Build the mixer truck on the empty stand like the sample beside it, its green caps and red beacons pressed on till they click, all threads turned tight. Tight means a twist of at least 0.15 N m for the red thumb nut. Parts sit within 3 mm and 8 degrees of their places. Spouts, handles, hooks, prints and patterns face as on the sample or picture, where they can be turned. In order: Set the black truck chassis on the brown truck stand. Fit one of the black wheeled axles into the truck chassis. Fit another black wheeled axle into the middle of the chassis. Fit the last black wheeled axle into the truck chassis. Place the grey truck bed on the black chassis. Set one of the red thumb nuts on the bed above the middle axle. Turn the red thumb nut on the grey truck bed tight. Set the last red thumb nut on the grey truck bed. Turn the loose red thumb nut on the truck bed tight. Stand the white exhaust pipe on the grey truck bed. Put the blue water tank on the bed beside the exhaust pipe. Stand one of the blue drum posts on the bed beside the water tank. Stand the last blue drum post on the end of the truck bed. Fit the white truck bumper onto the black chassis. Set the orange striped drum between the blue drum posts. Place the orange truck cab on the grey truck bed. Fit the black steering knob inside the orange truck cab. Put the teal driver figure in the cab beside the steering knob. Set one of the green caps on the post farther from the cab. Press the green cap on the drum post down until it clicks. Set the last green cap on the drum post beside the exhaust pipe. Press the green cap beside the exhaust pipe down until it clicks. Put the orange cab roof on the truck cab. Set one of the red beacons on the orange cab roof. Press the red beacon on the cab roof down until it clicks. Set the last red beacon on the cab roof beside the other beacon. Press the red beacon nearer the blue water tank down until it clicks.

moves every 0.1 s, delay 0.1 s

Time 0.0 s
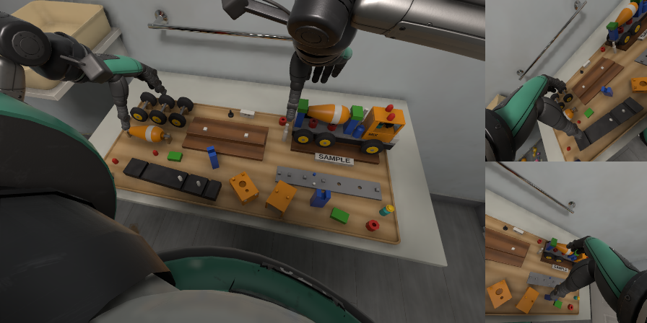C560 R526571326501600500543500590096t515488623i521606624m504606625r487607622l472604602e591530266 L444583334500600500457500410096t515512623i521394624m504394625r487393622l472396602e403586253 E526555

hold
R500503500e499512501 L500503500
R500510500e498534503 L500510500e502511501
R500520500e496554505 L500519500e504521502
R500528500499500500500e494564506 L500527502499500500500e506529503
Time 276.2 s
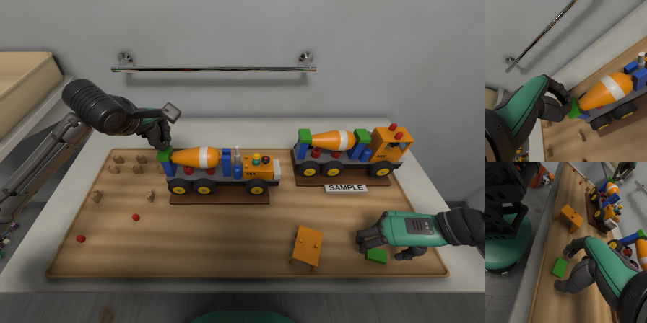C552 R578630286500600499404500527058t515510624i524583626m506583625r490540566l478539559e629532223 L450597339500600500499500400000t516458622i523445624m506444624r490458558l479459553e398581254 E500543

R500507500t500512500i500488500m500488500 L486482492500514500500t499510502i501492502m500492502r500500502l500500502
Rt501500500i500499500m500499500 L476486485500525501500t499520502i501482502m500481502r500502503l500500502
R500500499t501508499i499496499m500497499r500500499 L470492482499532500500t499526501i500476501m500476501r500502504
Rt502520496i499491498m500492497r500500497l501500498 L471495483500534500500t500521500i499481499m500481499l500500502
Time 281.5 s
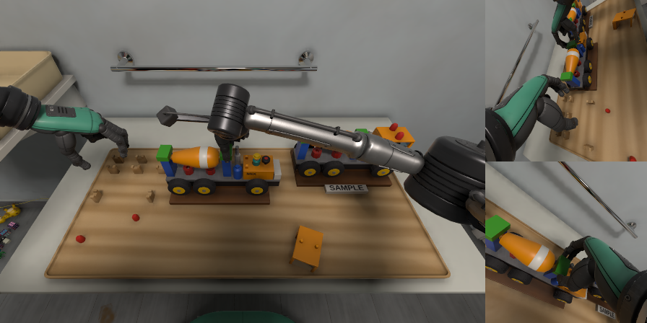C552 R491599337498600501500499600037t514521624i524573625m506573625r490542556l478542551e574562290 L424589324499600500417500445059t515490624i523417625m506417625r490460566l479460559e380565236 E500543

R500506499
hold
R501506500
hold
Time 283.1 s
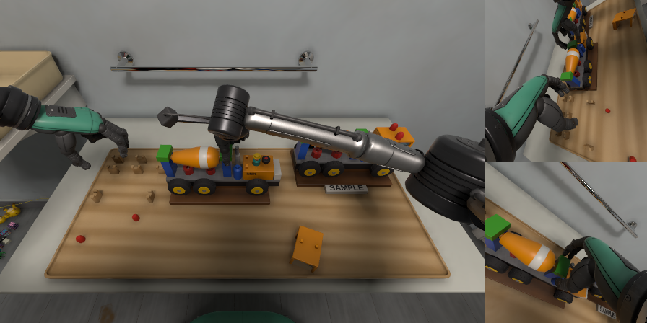C552 R491598337498600500500500600052t515514624i524580625m506580625r490540561l478540554e574561290 L424589324499600500417500445059t515490624i523417625m506417625r490460566l479460559e380565236 E500543

R498489503500500498500r500500502
R498493503r500500502l501500504
Rr500500502l500500502
Rr500500502
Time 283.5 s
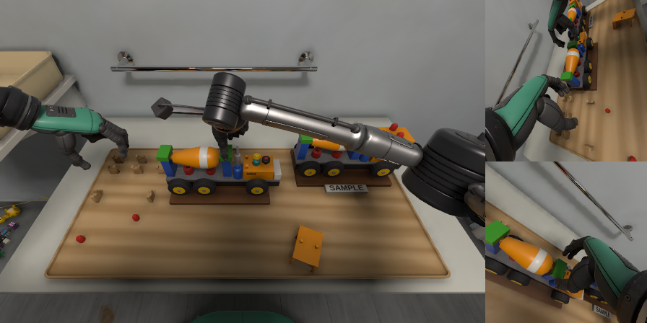C552 R490595338500600500500500600051t515513624i524579625m506580625r490540564l478539559e572560291 L424590324499600500417500445059t515490624i523417625m506417625r490460566l479460559e380565236 E500543

Rt500503500i500497500m500498500r500500502
Rt500509500i500492500m500492500r500500502
Rt500512500i500488500m500488500
Rt500511500i500488500m500488500
Rt500510500i500488500m500488500
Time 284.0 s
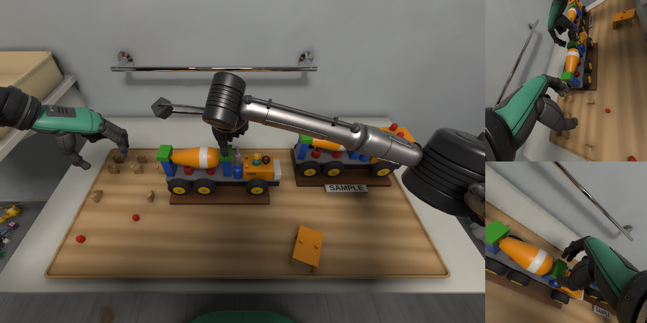C552 R490595338500600500500500600033t515522624i524570625m506570625r490540566l478539559e572560291 L424590324499600500417500445059t515490624i523417625m506417625r490460566l479460559e380565236 E500543

Rt500509500i500495500m500493500
Rt500508500i500495500m500495500
Rt500503500i500496500m500496500
Rt500503500
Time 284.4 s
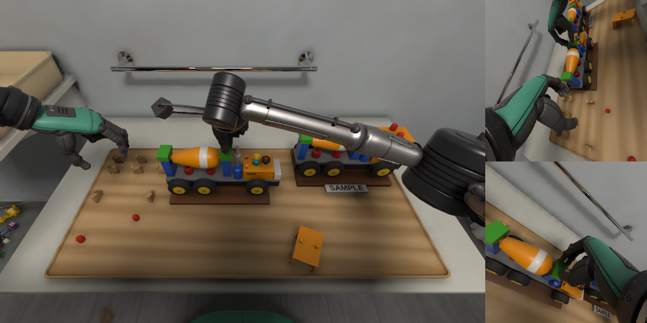C552 R490595338500600500500500600013t515533624i524562625m506561625r490540566l478539559e572560291 L424590324499600500417500445059t515490624i523417625m506417625r490460566l479460559e380565236 E500543

Rt501506499i499496499m500496499r500500499
Rt500501500i500499500m501500500r499500500
R500503500r500500501
R500506499t499498500i501501500m500501500r500500501
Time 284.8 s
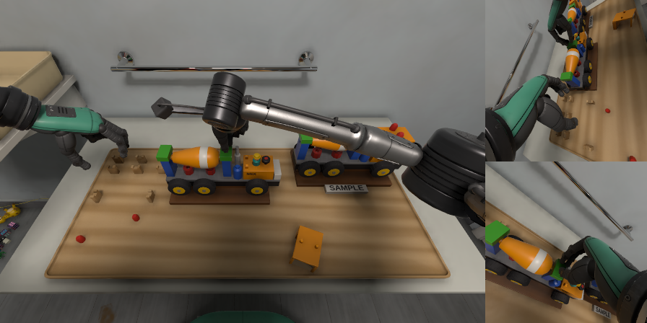C552 R490596338500600500500500600008t515535624i524558625m507559625r490540566l478539559e572560291 L424590324499600500417500445059t515490624i523417625m506417625r490460566l479460559e380565236 E500543

R500507499i500501500
R500509499
R501511499t500499501
R501512499t501504500i500498500m500498500r500500499
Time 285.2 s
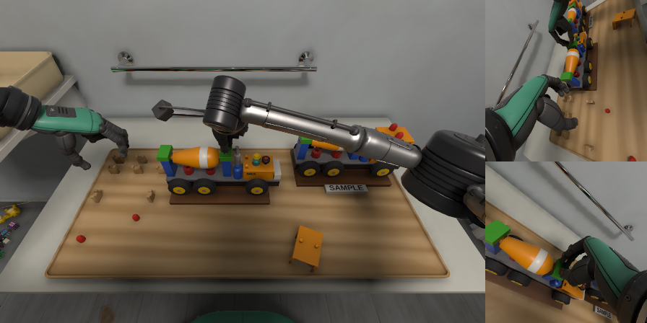C552 R490596339499600501500499600008t515535624i523559625m506559625r490540566l478539559e572560291 L424590324499600501417500445059t515490624i523417625m506417625r490460566l479460559e380565236 E500543

R501513499t501511497i499495498m500495498r500500497l501500498
R501515500t502518493i498490496m500491496
Rt502513496i499493498m500495498r500500497l501500497
Rt501492503i501505502m500505502r500500502l500500502
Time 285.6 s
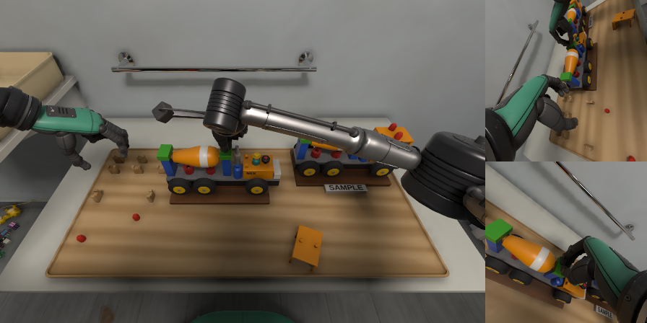C551 R490597338499600501500499600000t514544621i522552623m506553623r490540564l479539557e572561292 L424589324499600501417500445059t515490624i523417625m506417625r490460566l479460559e380565237 E500543

Rt501489504i502508503r500500502l500500502
Rt501488504i502509503
Rt501488504i502509503m500504502r500500501l500500501
Rt501488503m500504502
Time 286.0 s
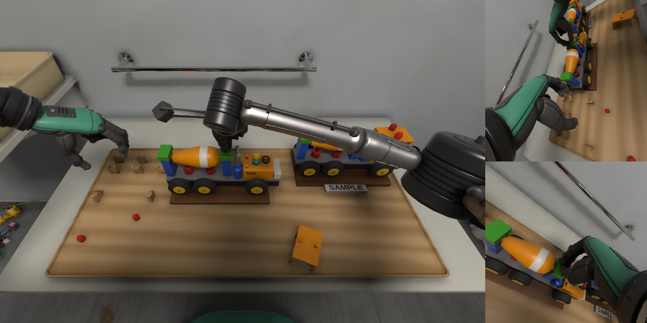C552 R490596339499600501500499600002t515539623i523555624m506557624r490540566l479539559e572561292 L424589324499600501417500445059t515490624i523417625m506417625r490460566l479460559e380565237 E500543

R500501502500500500500t501488503i502508502 L500501502
Rt501488503i501508502
Rt501489503i501507502
Rt500495501i500501500m500499500
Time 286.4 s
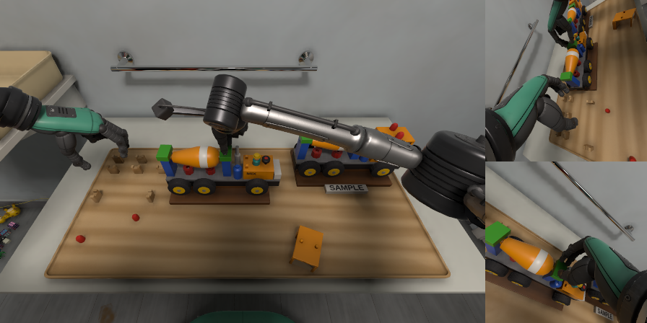C552 R490596338499600501500499600016t515530625i525563627m506560626r490540566l479539560e572560291 L424590324499600500417500445059t515490624i523417625m506417625r490460566l479460559e380565236 E500543

Rt500497501i499496499
Rt500499500i499495499
Rt500501500i499496499
Rt500503499
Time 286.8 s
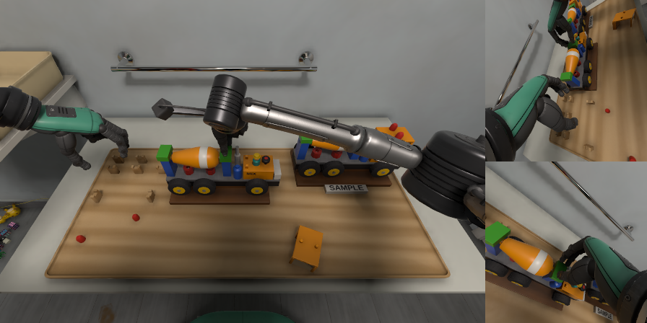C552 R490596339499600501500499600016t515528626i524560626m506559625r490540566l479539560e572560291 L424590324499600501417500445059t515490624i523417625m506417625r490460566l479460559e380565236 E500543

R500502499t500504499
R500500499t500503499
R500496500t500502499
R500493500t500502499
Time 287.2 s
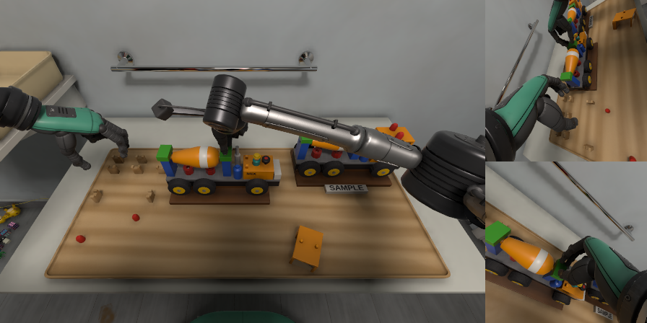C552 R490595338499600501500499600011t515533625i523559625m506559626r490540566l479539560e572560291 L424590324499600500417500445059t515490624i523417625m506417625r490460566l479460559e380565236 E500543

R500493500
hold
hold
hold
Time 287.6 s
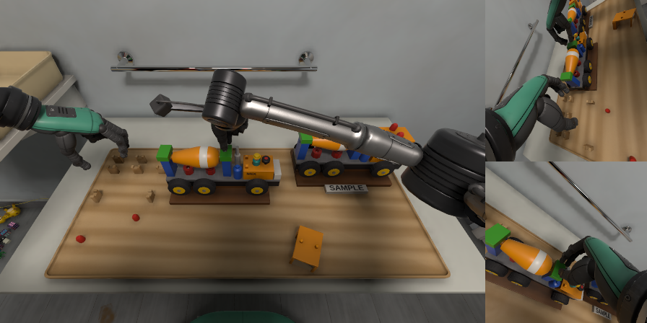C552 R490594338499600501500499600010t515534624i523559625m506559626r490540566l479539560e572560291 L424590324499600501417500445059t515490624i523417625m506417625r490460566l479460559e380565236 E500543

R502490500500499500500t500497500i500504500m500504500 L509502498500501500500t500503500i500497500m500496500
R507481498500497500500t500491500i500510500m500509500 L521504495500503500500t500508500i500492500m500492500
R525479495500493500500t500486500i500515500m500514500 L536507491500506500500
R544486492499488500500t500483500i500517500m500517500 L547508489500509500500t500505500
R557494490499484500500e564494473 L555509487500511500500
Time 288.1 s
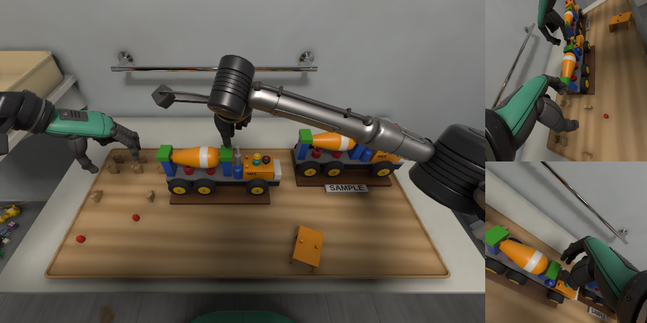C552 R496587337499600501493499600031t515524624i523570625m506570626r490540566l479539560e583558289 L434592321499600500414499450073t515497625i523409625m506409625r490460566l479460559e383568239 E500543

R560499489499481500500e566491465 L557510487500512500500
R560502488499479500500 L556510486500513500500
R559502488500477500500 L555510486500514499500
R560502489500477500500 L556510486500514499500
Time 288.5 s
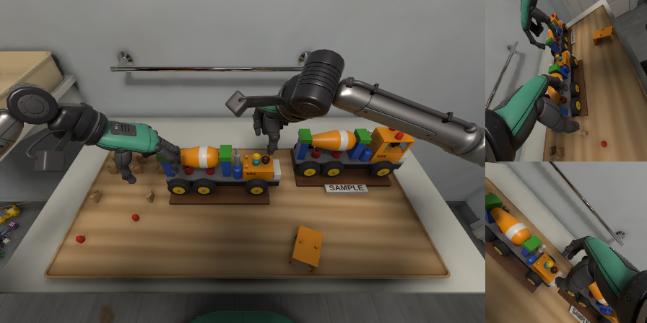C552 R519587332499600500467500594050t515515624i523579625m506580626r490540566l479539560e608554272 L456596316498600500406499465074t515498625i523409625m506409625r490460566l479460559e389575247 E500543

R561502489500477499500 L556511487500514499500
R561503489499477499500 L556511487500515500500
R560503489500477499500 L555510487500515500500
R560502489500478500500 L555510487500515500500
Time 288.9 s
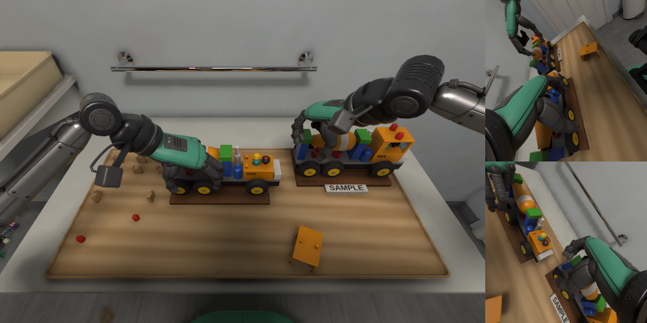C552 R543588328501600500438500578050t515514624i523579625m506580626r490540566l479539560e623546252 L479601311499600500401499485074t515498625i523409625m506409625r490460566l479460559e402582258 E500543

R560502489500480499500 L555510487501515499500
R556503489500483499500 L556511486500515499500
R549503490500485499500 L556511486500515499500
R537502492500489500500 L556510487500514500500
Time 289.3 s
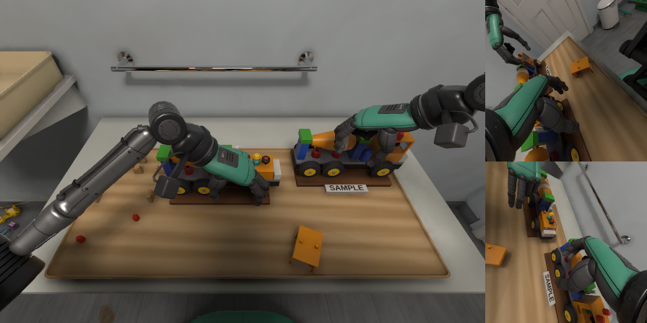C552 R564589324501600500421501562050t515514624i523579625m506580626r490540566l479539560e627540240 L499605307499600500400499504074t515498625i523409625m506409625r490460566l479460559e413586265 E500543

R525501495500493500500 L555510487500513500500
R513501497 L555511487500513499500
L554512487500512499500
L549515488501510499500
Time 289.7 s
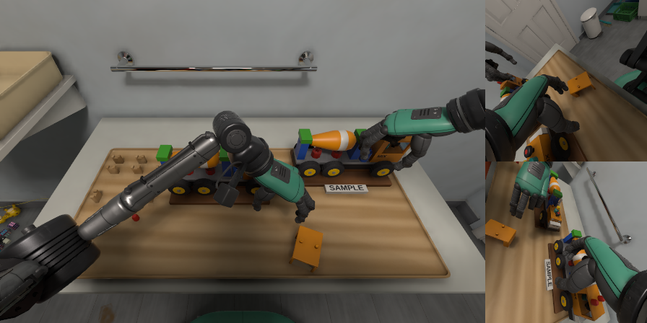C552 R575590322501600501415500552050t515514624i523579625m506580626r490540566l479539560e628536235 L521610302498600500403498523074t515498625i523409625m506409625r490460566l479460559e431587272 E500543

L541517490501507499500
L526518493500505499500
L512517497
L503511499
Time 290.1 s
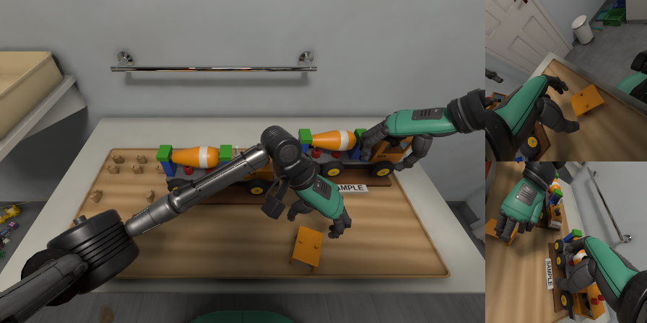C552 R575590322501600501415501552050t515514624i523579625m506580626r490540566l479539560e628536235 L538617298498600500406498535074t515498625i523409625m506409625r490460566l479460559e445588274 E500543

hold
L499500500
hold
hold
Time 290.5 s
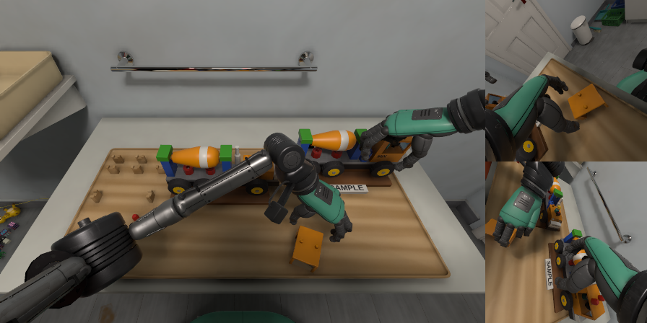C552 R575590322501600501415501552050t515514624i523579625m506580626r490540566l479539560e628536235 L539619298499600500406499535074t515498625i523409625m506409625r490460566l479460559e445588273 E500543

hold
L500505499
L499510497500501500500
L499512497
L500511499t500498500i500504500m500503500
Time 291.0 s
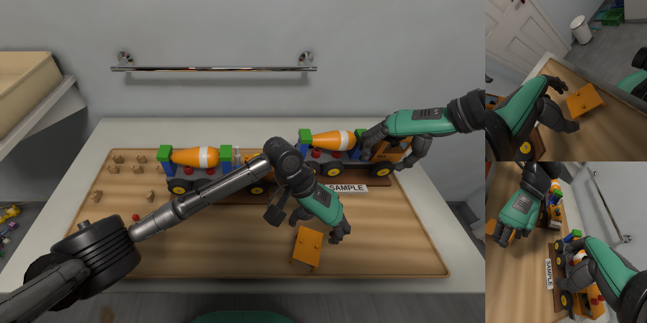C552 R575590322501600501415501552050t515514624i523579625m506580626r490540566l479539560e628536235 L539623297499600500406499535074t515498625i523409625m506409625r490460566l479460559e445589272 E500543

L500510500t500492500i500509500m500509500
L500508500t500489500i500513500m500512500
L500505500t500489500i500512500m500512500
R500499500 Lt500490500i500505500m500505500
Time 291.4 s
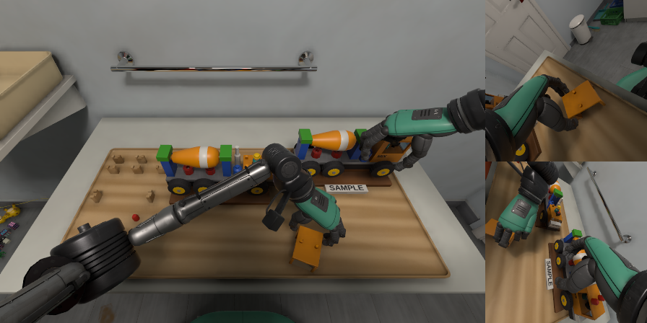C552 R575590322501600501415501552050t515514624i523579625m506580626r490540566l479539560e628536235 L539626297499600500406499535056t515490625i523419625m506418625r490460566l479460559e445590272 E500543

Lt500501500i501500500m500499500
Lt501491499i500504500m500503499r500500499l500500499
Lt501481497i499509499m500509498r500500497l500500497
Lt502474495i499513498m500512497
Li499513498r500500497
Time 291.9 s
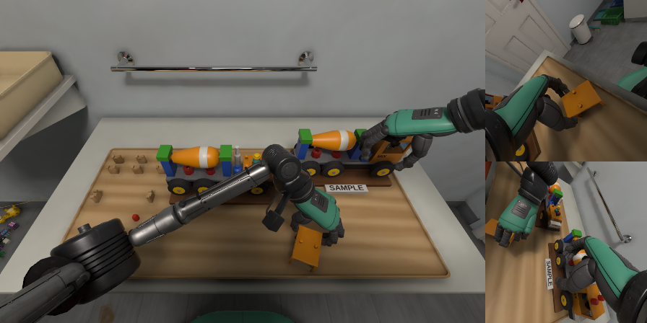C552 R575590322501600501415501552050t515514624i523579625m506580626r490540566l479539560e628536235 L539626297499600500406499535051t515486624i524421625m507421625r490460564l479460557e445590271 E500543

Lt502474495i499516498m499515497r500500497l501499498
Ll501499498
Lm499514497r500500497l500499498
Lr500500497l500500498
hold
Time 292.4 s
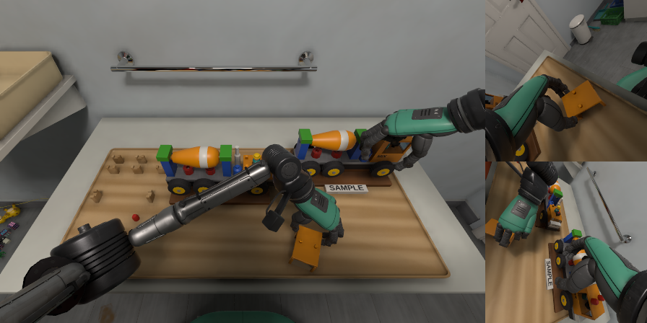C552 R575590322501600501415501552050t515514624i523579625m506580626r490540566l479539560e628536235 L539626297499600500406499535050t515487624i524422625m506422625r490460561l479459555e445590271 E500543

Lr500499497l500500498
L500495500
L500486500
L500472500r499499499l500499499
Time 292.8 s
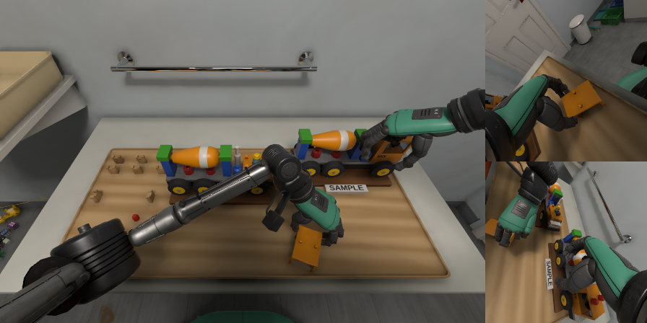C552 R575590322501600501415501552050t515514624i523579625m506580626r490540566l479539560e628536235 L539626297499600500406499535050t515487624i524422625m506422625r490459557l479459552e445590272 E500543

L500459500
L499449500500493500500
L499445500500483500500m500513497r500499499e502493507
L497447503500474500500
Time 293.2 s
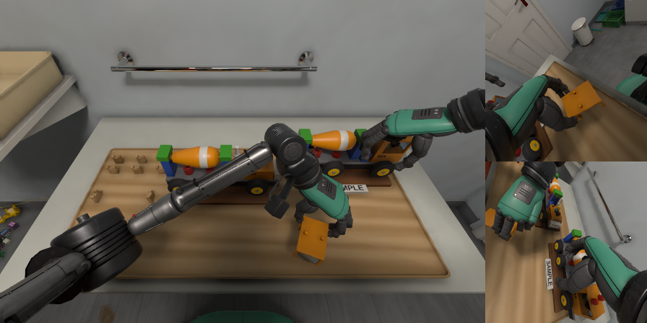C552 R575590322501600500415501552050t515514624i523579625m506580626r490540566l479539560e628536235 L539608297499600500404499530050t515487624i524422625m506422625r490458557l478458551e445586276 E500543

L494450506500469500500
L489457512500467501500e490485514
L484465518500467501500e481478519
L479475524499467500500e477478517
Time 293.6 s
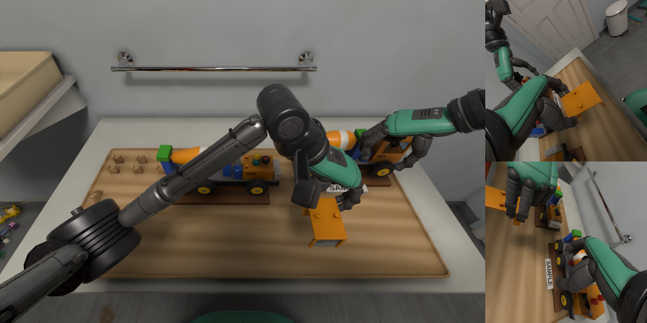C552 R575590322501600501415501552050t515514624i523579625m506580626r490540566l479539560e628536235 L536589301499600500401499487050t515487624i524422625m507422625r490458556l478458551e442581280 E500543

L477484527499467500500e479485509
L475491528499467500500e479485508
L475495529500467500500e481488505
L474499530500467500500e486494502
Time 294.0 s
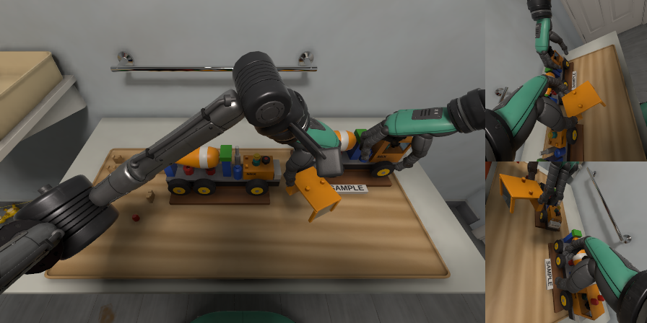C552 R575590322501600501415501552050t515514624i523579625m506580626r490540566l479539560e628536235 L526583311499600499417499445050t515487624i524422625m507422625r490458556l478458551e433575284 E500543

L474499531500467500500
L474501531500468501500
L473501533500468501500
L472504534500467501500
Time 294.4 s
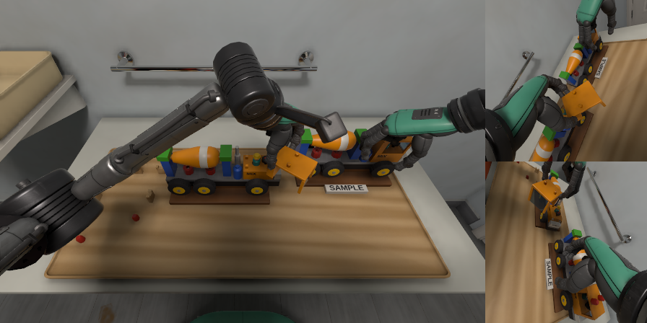C552 R575590322501600501415501552050t515514624i523579625m506580626r490540566l479539560e628536235 L516583324499600499450499414050t515487624i524422625m507422625r490458556l478458551e431574284 E500543

L470508536500467500500
L473516531500470500500
L479526524500476501500
L489529513500484501500
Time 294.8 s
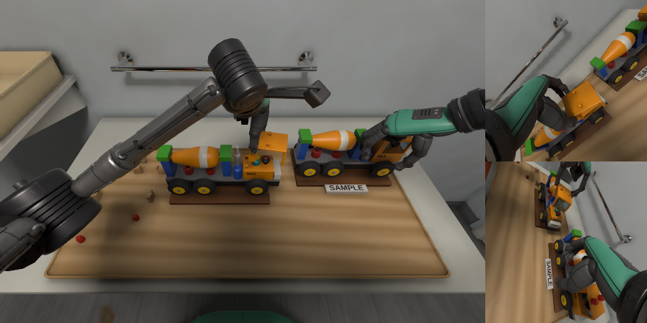C552 R575590322501600501415501552050t515514624i523579625m506580626r490540566l479539560e628536235 L505586336500600499487499401050t515487624i524422625m507422625r490458556l478458551e430574283 E500543

L496524506501492501500
L500516501
hold
hold
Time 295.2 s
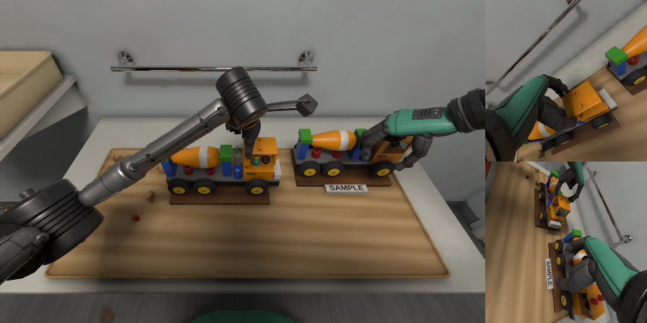C552 R575590322501600501415501552050t515514624i523579625m506580626r490540566l479539560e628536235 L502596339499600499502499400050t515487624i524422625m507422625r490458556l478458551e430578281 E500543

hold
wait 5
L500500500500501499500
L499503500500502498500
L499505499501502498500
